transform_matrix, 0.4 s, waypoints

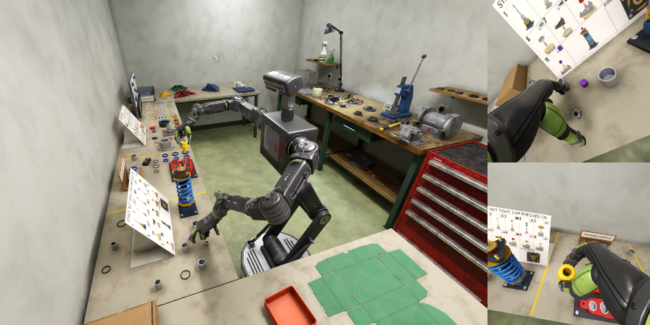R 496 -365 308, 9 49 -87, 98 -19 -1, 31, tips 15 22 124, 24 67 125, 6 68 125, -10 43 56, -22 42 51. L 501 153 49, 0 1 -100, -100 1 0, 96, tips 15 12 123, 24 -106 124, 6 -106 126, -10 -40 66, -21 -39 59. Base. Camera 607 951 929, -30 -80 -51, -94 35 0
right matrix: 0.168 0.982 0.087 0.496 0.851 -0.189 0.490 -0.365 0.498 -0.008 -0.867 0.308; gripper: 0.031; thumb: 0.015 0.022 0.124; index: 0.024 0.067 0.125; middle: 0.006 0.068 0.125; ring: -0.010 0.043 0.056; little: -0.022 0.042 0.051
left matrix: -0.011 -1.000 0.005 0.501 -1.000 0.011 0.008 0.153 -0.008 -0.005 -1.000 0.049; gripper: 0.096; thumb: 0.015 0.012 0.123; index: 0.024 -0.106 0.124; middle: 0.006 -0.106 0.126; ring: -0.010 -0.040 0.066; little: -0.021 -0.039 0.059
base: 0.000 0.000 0.000

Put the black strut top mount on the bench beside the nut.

right matrix: 0.168 0.982 0.087 0.496 0.851 -0.189 0.490 -0.366 0.498 -0.008 -0.867 0.308; gripper: 0.016; thumb: 0.017 0.043 0.119; index: 0.022 0.057 0.122; middle: 0.006 0.058 0.122; ring: -0.011 0.042 0.056; little: -0.021 0.041 0.052
left matrix: -0.019 -1.000 0.005 0.521 -1.000 0.019 0.008 0.057 -0.008 -0.005 -1.000 0.180; little: -0.021 -0.039 0.060
